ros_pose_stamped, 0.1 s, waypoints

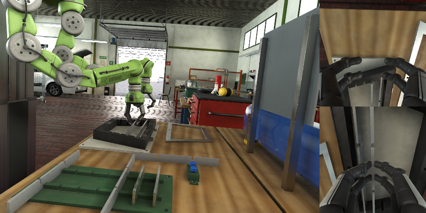R 452 103 68, 7 0 -100, -100 -1 -7, 0, tips 18 -7 146, 18 9 146, -18 9 146, -18 -8 146. L 451 384 101, 0 0 -100, 100 0 0, 46, tips 18 31 131, 18 -31 131, -18 -31 131, -18 31 131. Base. Camera 633 -995 288, -6 99 -12, 99 7 8
right_pose: {position: {x: 0.4518, y: 0.1028, z: 0.0678}, orientation: {x: -0.710, y: 0.703, z: -0.027, w: 0.025}}
right_gripper: {position: 0.0003}
right_thumb: {thumb_x: 0.0184, thumb_y: -0.0074, thumb_z: 0.1463}
right_index: {index_x: 0.0184, index_y: 0.0089, index_z: 0.1464}
right_middle: {middle_x: -0.0184, middle_y: 0.0087, middle_z: 0.1462}
right_ring: {ring_x: -0.0184, ring_y: -0.0077, ring_z: 0.1460}
left_pose: {position: {x: 0.4505, y: 0.3841, z: 0.1008}, orientation: {x: -0.706, y: -0.708, z: -0.002, w: 0.002}}
left_gripper: {position: 0.0459}
left_thumb: {thumb_x: 0.0184, thumb_y: 0.0310, thumb_z: 0.1308}
left_index: {index_x: 0.0184, index_y: -0.0308, index_z: 0.1308}
left_middle: {middle_x: -0.0184, middle_y: -0.0308, middle_z: 0.1308}
left_ring: {ring_x: -0.0184, ring_y: 0.0308, ring_z: 0.1308}
base: {forward: 0.0000, left: 0.0000, turn_left: 0.000}

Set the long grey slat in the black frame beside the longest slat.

right_pose: {position: {x: 0.4543, y: 0.1031, z: 0.0626}, orientation: {x: -0.711, y: 0.703, z: 0.001, w: 0.000}}
right_gripper: {position: 0.0001}
right_thumb: {thumb_x: 0.0184, thumb_y: 0.0060, thumb_z: 0.1394}
right_index: {index_x: 0.0184, index_y: -0.0109, index_z: 0.1359}
right_middle: {middle_x: -0.0184, middle_y: -0.0102, middle_z: 0.1371}
right_ring: {ring_x: -0.0184, ring_y: 0.0106, ring_z: 0.1363}
left_pose: {position: {x: 0.4503, y: 0.3836, z: 0.1011}, orientation: {x: -0.709, y: -0.706, z: 0.000, w: 0.003}}
left_gripper: {position: 0.0455}
left_thumb: {thumb_x: 0.0184, thumb_y: 0.0312, thumb_z: 0.1309}
left_index: {index_x: 0.0184, index_y: -0.0306, index_z: 0.1309}
left_middle: {middle_x: -0.0184, middle_y: -0.0306, middle_z: 0.1309}
left_ring: {ring_x: -0.0184, ring_y: 0.0306, ring_z: 0.1309}
base: {forward: 0.0004, left: 0.0005, turn_left: 0.000}
